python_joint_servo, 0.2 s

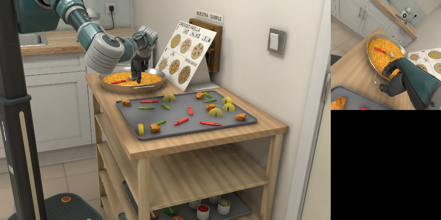R joints -18 62 2 124 81 -62 -41, 351 -230 84, -1 0 -100, 43 90 0, 27, tips 14 26 125, 24 67 126, 6 68 125, -10 40 66, -21 39 60. Torso joints 804. Base. Camera -540 -1327 519, 64 66 -38, 72 -69 1
arm.servo_j([-0.311, 1.080, 0.029, 2.161, 1.422, -1.081, -0.722])
arm.gripper.move(0.027)
arm.move_thumb(0.014, 0.026, 0.125)
arm.move_index(0.024, 0.067, 0.126)
arm.move_middle(0.006, 0.068, 0.125)
arm.move_ring(-0.010, 0.040, 0.066)
arm.move_little(-0.021, 0.039, 0.060)
torso.move(0.804)
base.move(0.000, 0.000, 0.000)

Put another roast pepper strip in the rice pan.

arm.servo_j([-0.528, 1.085, 0.270, 2.102, 1.505, -1.066, -0.812])
arm.move_thumb(0.015, 0.026, 0.125)
arm.move_index(0.024, 0.068, 0.126)
arm.move_middle(0.006, 0.067, 0.125)
arm.move_ring(-0.010, 0.040, 0.065)
